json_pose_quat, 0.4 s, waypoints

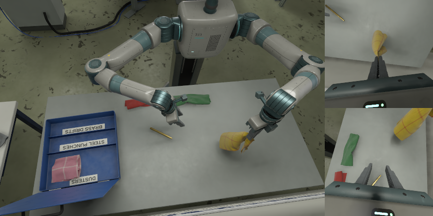R 540 -196 1093, 0 44 -90, 100 0 0, 51. L 704 74 1222, 13 0 -99, -28 96 -3, 3. Base. Camera 939 -376 2045, -45 8 -89, 12 99 4
{"right": {"position": [0.540, -0.196, 1.093], "rotation": [0.159, -0.689, -0.689, -0.158], "gripper": 0.051}, "left": {"position": [0.704, 0.074, 1.222], "rotation": [0.064, -0.141, 0.988, -0.007], "gripper": 0.003}, "base": [0.000, 0.000, 0.000]}

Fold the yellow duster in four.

{"right": {"position": [0.529, -0.194, 1.053], "rotation": [0.094, -0.700, -0.701, -0.097]}, "left": {"position": [0.728, 0.080, 1.198], "rotation": [0.095, -0.003, 0.995, 0.000], "gripper": 0.006}}
